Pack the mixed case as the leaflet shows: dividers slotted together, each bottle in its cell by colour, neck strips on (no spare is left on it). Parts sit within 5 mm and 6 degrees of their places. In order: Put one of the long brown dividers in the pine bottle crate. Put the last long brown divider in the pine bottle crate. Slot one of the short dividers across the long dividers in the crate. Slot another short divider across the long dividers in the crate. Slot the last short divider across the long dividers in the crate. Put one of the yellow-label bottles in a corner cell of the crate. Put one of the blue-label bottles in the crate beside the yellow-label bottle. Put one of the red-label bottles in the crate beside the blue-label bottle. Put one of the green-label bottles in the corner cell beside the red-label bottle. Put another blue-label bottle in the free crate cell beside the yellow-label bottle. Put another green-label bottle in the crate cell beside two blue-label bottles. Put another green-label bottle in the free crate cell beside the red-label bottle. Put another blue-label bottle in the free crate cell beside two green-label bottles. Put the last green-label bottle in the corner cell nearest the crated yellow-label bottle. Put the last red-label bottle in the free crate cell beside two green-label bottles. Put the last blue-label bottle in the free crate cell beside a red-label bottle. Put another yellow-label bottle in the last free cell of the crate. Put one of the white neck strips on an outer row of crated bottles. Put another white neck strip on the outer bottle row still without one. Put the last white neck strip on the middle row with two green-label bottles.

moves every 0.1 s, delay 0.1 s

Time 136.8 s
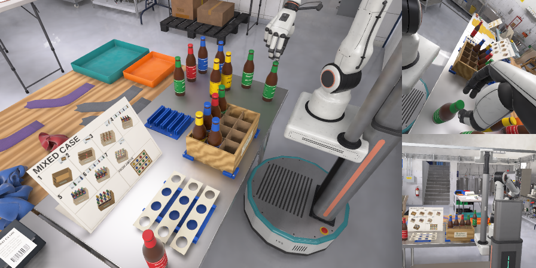C546 R596648530500600501439500421040t521536676i534597678m509597678r486557594l470556584e642550468

R500500500
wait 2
R500510499
R500520498499500500500t500502500i500498500m500498500
R500525499i499499500m500499500
R500526500t501511498i499495499m500495498r500500497l500500498
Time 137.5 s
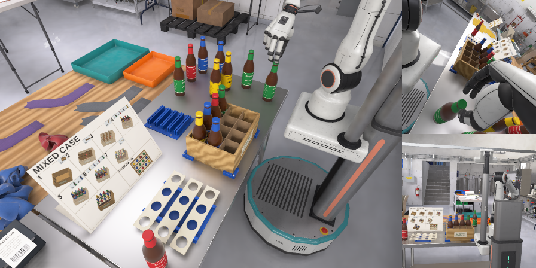C546 R596652530501600500439500421040t521536676i534597678m509597678r486557594l470556584e642550470

R500524499t500502500i500498500m500497500r499500500l500500501
R500518499t500507499i500496499m500496499r500500499l500500499
R500509499t499496501i500501501m500501501r500500502l500500501
R501502500t500503500i500499500m500499500r500501500l501500500
Rt501510498i499496499m500496499r500501496l501501497
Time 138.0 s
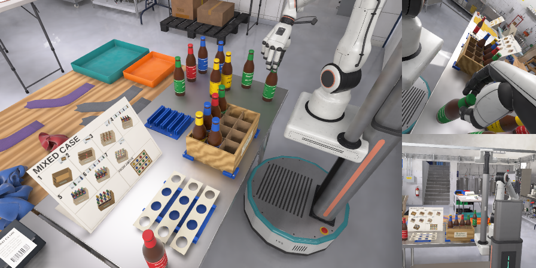C546 R596663530501600499439500421029t522543676i533593677m509593677r486557593l470556584e640550475

Rt501517496i499492498m500492498r500500496
Rt502523493i499489497m500489496r500500496l501500496
Rt502526491i499487497m499487495r500500496l501501497
Rr500500496l501501497
Rt502527490i498486496m499485495r500501496l500501497
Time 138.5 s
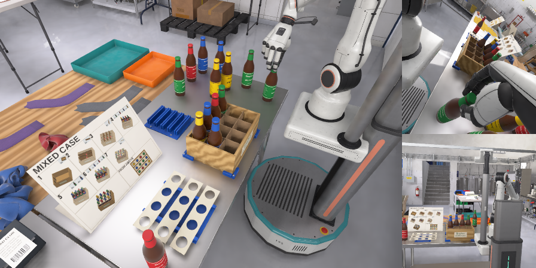C546 R596663530500600500439500421021t522548675i533590677m509590677r486557589l470556580e640550474

R500496500i498485496r500501496l500500497
R500490500r499501496l500501497
R500476500r499501496l500501497
R500465500
R500461500t503528489r500502498l500501498
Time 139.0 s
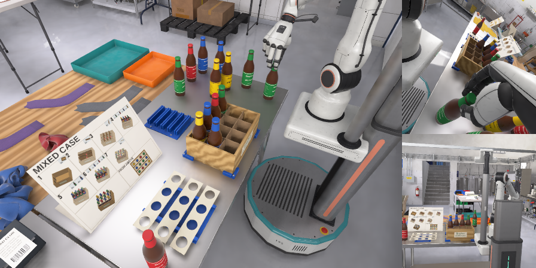C546 R596659530500600500439500421020t522547675i534589678m508589677r486558582l469558575e641550472

R500467500
R500479500
Rm500486494r499502499
hold
hold
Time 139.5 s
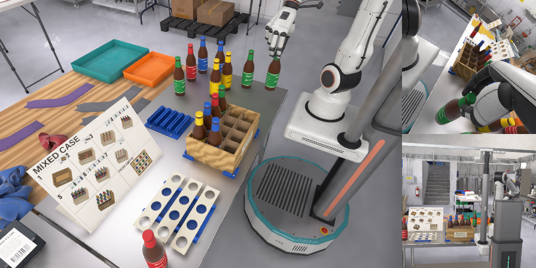C546 R596646530500600500439500421020t522548675i534589678m508589677r486560580l469559573e643550467

R492489493500502500500
R482481486500504500500
R472477476500505500500
R465479470500507500500
R462480465499508501500
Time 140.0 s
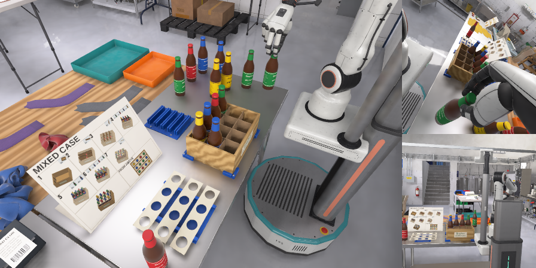C546 R589640524501600500435501424020t522548675i534589678m509589677r485561580l469560573e645550462

R463481464499508502500
R463482463499508502500
R463481462499508503500
R465481462499508503500
R467481461499508503500
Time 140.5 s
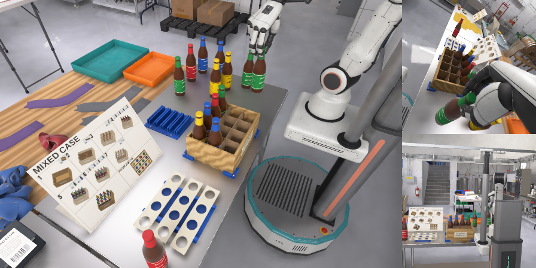C546 R568631505502600499424501435020t522548675i534589678m509589677r485561580l469560573e654551454

R467481460499509503500
R468480460499509503500t503527490i497485494
R470481459500508503500
R470481457499508503500
R471483457499508503500
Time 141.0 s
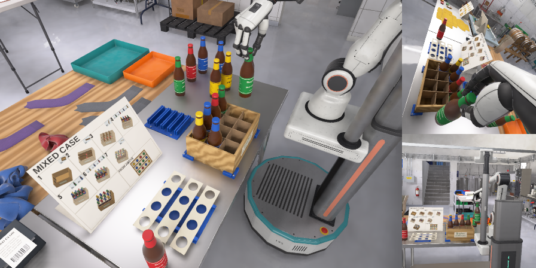C546 R550622483501600500415501447020t522548675i534589677m509589677r485561580l469560573e664553456

R471484457499508503500
R472487455499508503500
R473490454499508503500
R475496454499508503500
R477503454498508503500
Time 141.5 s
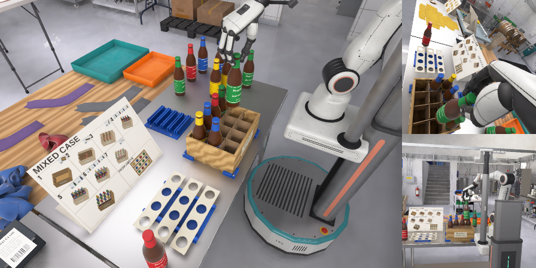C546 R535616461500600499409500460020t522548675i534589677m509589677r485561580l469560573e664552465

R481514459498507503500
R485524468499506503500
R491528480
R497526492499501502500
R500515498
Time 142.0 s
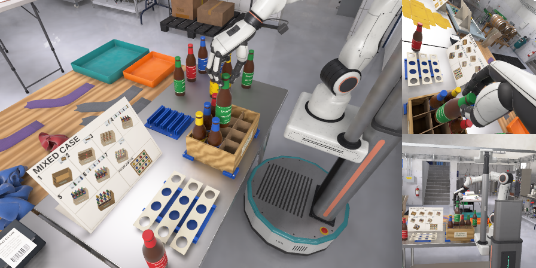C546 R524625439498600499404498472020t522548675i534589677m509589677r485561580l469560573e656551470

hold
hold
hold
hold
hold
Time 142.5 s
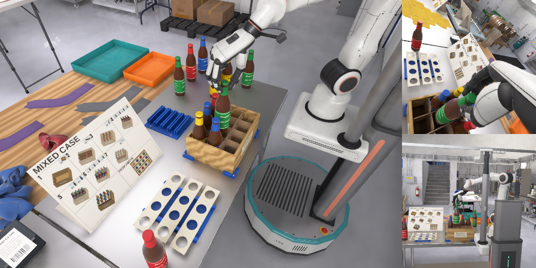C546 R524630438497600498404497472020t522548675i534589677m509589677r485561580l469560573e656551470

R501497502
hold
hold
hold
R503503501501500500500
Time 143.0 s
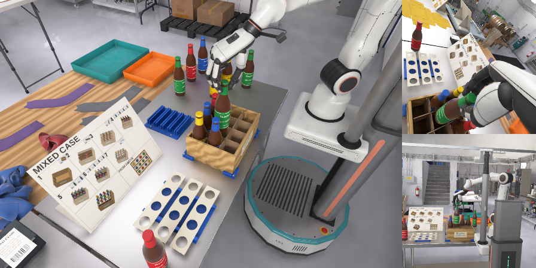C546 R524630438497600498404497472020t522548675i534589677m509589677r485561580l469560573e656551470

R504509500502500501500
R503514500
R502514501501500500500
R501508501
hold
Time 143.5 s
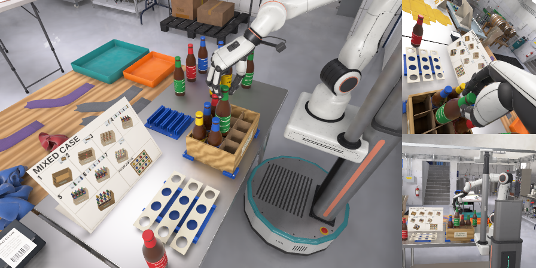C546 R525636438497600500404497472020t522548675i534589677m509589677r485561580l469560573e656551470

hold
hold
hold
R501509501
R501522501
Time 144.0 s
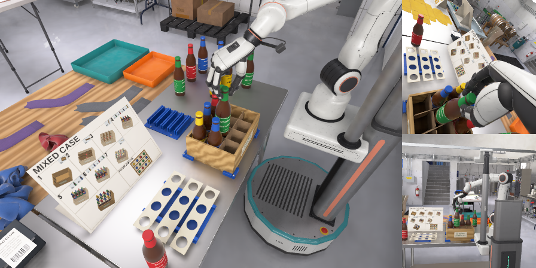C546 R525637438497600501404497472020t522548675i534589677m509589677r485561580l469560573e656551470

R501534500
R501537500
R501534501
R501527501
R501518501
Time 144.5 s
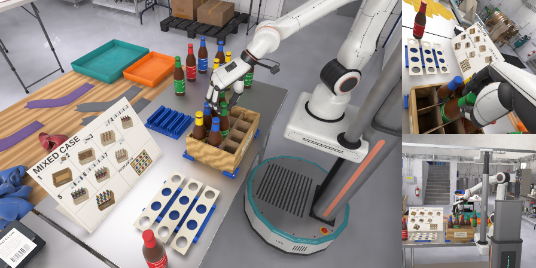C546 R525655438498600501404498472020t522548675i534589677m509589677r485561580l469560573e649550469

R502513501t502527490i497485495m500485493
R501505501
hold
hold
R502499501t501520493i498489496m499489495
Rt500507498i499496499m500496498
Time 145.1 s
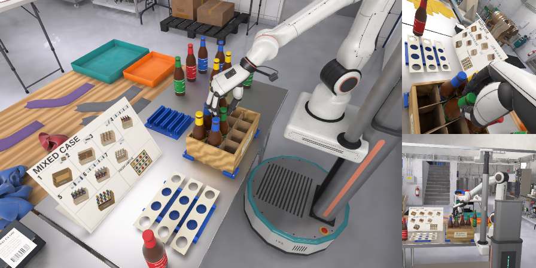C546 R525661438497600501404497472020t522548675i533589677m509589677r485561580l469560573e646550469

R501499501t500499500i500501500m500501500
Rt500499500i500501500
Rt500499500i500502500m500502500
Rt500498500i500502500m500502500
Rt500497500i500503500m500503500
hold
R501498500t500496500i500503500m500503500r500499502l500499502
R501487500t499494500i500504500m500504500r500500505l501497507
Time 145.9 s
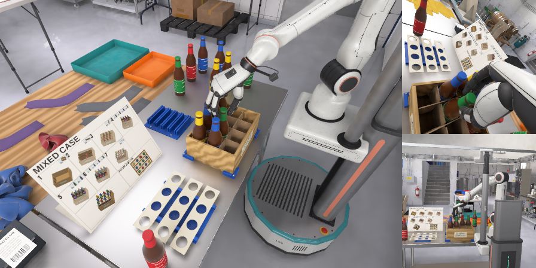C546 R525661438497600501404497472030t522543676i534594677m509593677r485561580l469560573e646550469

R501474501t499494501i500503501r500499506l501498505
R502467504r500499504l502497505
R503470508r501496506l501498504
R508479521t500499500l501498504
R513489535r500499506
